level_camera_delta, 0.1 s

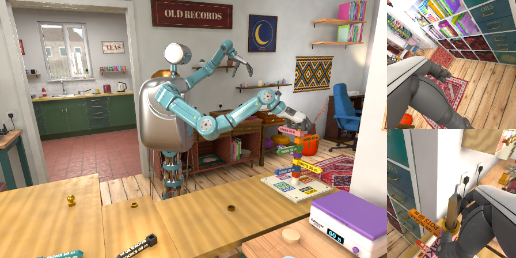R 466 286 975, 43 83 35, 63 0 -78, 19, tips 17 23 107, 18 69 108, 6 45 65. L 328 64 1590, 0 100 0, -99 0 11, 96, tips 15 12 123, 21 -106 124, 4 -106 125. Base. Camera 559, -1 26 97, 100 3 0

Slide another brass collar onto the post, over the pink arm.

R500491500500500500509t499494500i499509499m500499505 B500500500
